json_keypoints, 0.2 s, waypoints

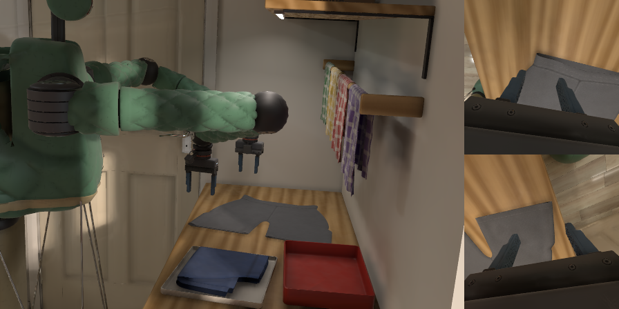R 517 246 932, 0 0 -100, -90 44 0, 80. L 752 518 934, 0 0 -100, 89 -45 0, 55. Base. Camera 251 -1641 1529, 19 95 -23, 98 -18 5
{"right": {"points": [517.2, 246.0, 1052.2, 561.6, 223.6, 932.1, 472.0, 267.7, 932.3]}, "left": {"points": [752.4, 517.8, 1053.5, 785.4, 500.9, 933.4, 718.3, 534.4, 933.7]}, "base": [0.0, 0.0, 0.000]}

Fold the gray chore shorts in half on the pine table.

{"right": {"points": [506.7, 242.7, 986.2, 541.3, 227.5, 866.3, 473.8, 259.8, 866.1]}, "left": {"points": [750.4, 513.3, 986.5, 782.7, 498.2, 866.6, 718.6, 528.6, 866.5]}, "base": [0.5, 0.5, 0.000]}
